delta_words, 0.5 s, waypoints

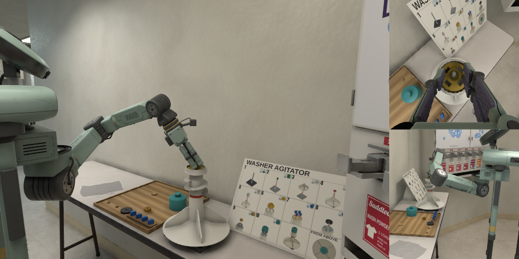R 3 265 936, 54 84 3, 5 0 -100, 38. Base. Camera 1305, 0 16 99, 100 0 0

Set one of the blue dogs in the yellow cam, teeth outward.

R left 69 down 16 away 3 tipaway 1 cw 15 tipleft 11 B500500500
